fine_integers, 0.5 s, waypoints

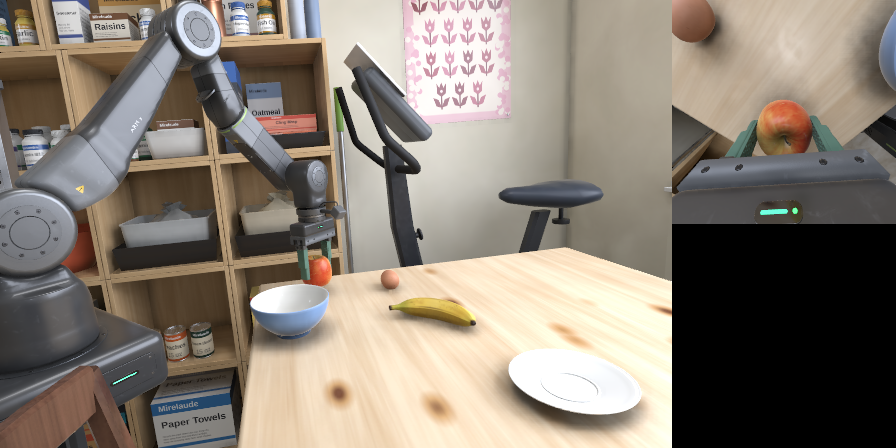R 142 535 57, 0 0 -100, 0 -100 0, 71. Camera 756 -169 338, -60 78 -18, 80 60 -8
14211,53537,5720,31400,0,27,7100

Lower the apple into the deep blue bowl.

17718,46447,13584,31408,0,13,6700
